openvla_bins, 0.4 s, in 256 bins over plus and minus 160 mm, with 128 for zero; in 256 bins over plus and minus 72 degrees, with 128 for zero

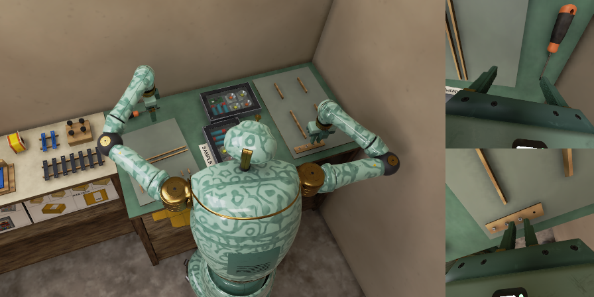R 408 -35 1562, -4 53 85, 98 -13 13, 18. L -312 -165 1541, -5 54 84, -35 -80 49, 90. Base. Camera 2138, 5 -53 -85

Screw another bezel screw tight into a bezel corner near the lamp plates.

129 137 144 129 128 129 41 128 128 128 128 128 128 209 128 128 128
